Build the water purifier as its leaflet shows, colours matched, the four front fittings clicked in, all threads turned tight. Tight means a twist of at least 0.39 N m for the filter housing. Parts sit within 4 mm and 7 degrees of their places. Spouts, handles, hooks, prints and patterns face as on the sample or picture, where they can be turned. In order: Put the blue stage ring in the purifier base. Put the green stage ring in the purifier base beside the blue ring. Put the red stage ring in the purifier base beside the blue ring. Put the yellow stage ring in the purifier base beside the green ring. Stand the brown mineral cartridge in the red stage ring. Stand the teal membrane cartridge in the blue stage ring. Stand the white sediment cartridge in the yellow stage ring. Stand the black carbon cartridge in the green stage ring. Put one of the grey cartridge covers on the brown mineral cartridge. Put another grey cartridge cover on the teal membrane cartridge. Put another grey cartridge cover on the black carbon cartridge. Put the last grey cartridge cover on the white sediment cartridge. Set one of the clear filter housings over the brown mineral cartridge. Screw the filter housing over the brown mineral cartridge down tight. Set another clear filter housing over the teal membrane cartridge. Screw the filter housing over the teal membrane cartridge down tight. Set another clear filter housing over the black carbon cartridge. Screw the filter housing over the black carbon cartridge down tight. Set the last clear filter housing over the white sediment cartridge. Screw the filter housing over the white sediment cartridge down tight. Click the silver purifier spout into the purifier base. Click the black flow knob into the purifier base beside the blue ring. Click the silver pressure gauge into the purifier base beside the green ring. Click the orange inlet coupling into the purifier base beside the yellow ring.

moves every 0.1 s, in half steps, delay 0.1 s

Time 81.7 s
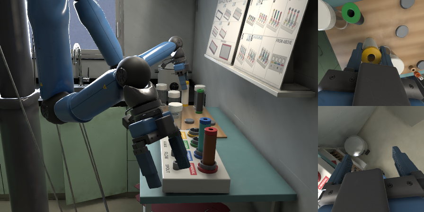C516 R507581385537588470437500422094e428563447 L535585612526596493468502405038e455553578

L501478396498500500500
L501478398
L503478398
L503478396
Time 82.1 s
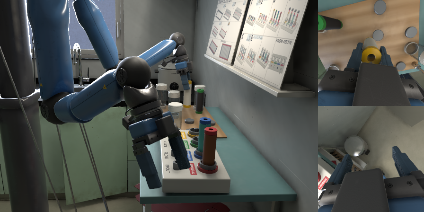C516 R507581385537588470437500422094e428563447 L536580589526596493468502405038e452556569

L503478396
L503476396498500496500
L505476396498500492500
L503476398
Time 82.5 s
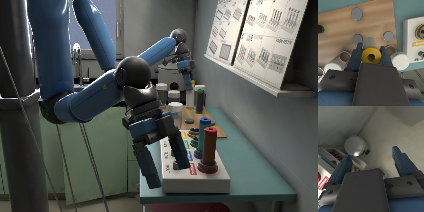C516 R507581385537588470437500422094e428563447 L536575566528596493468502405038e451557561

L503476398498500494500
L505476396498502494500
L503478396496502496500
L503478396496500498500
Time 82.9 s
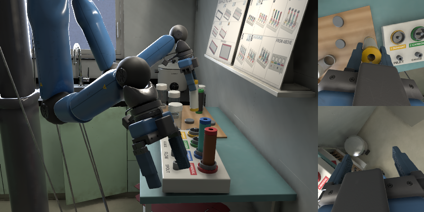C516 R507581385537588470437500422094e428563447 L537570542532594492468503405038e451558554

L503482398
L501498402498500502500
L500516414498500506500
L501532444500500508500
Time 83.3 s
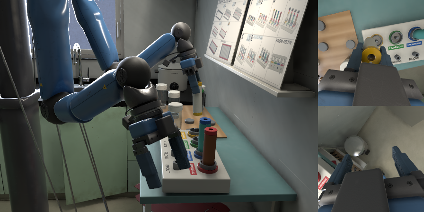C516 R507581385537588470437500422094e428563447 L538568520531594490468501405038e454556546

L499540474502502510500
L498532492502502508500
L498520498500500504500
L498510500
